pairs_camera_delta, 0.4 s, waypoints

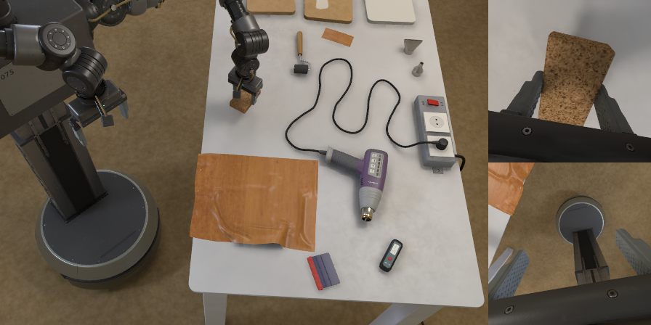R -338 -87 1255, -5 50 87, -73 57 -37, 110. L 4 -233 1833, 0 44 90, -84 -48 24, 61. Camera 1543, 5 -50 -87

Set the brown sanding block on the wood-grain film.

R: position x=+1 y=+1 z=+0 rotation rx=+0.1 ry=+0.0 rz=+0.0 | L: position x=+16 y=+136 z=-80 rotation rx=-0.6 ry=+9.2 rz=+16.7 grip=-13
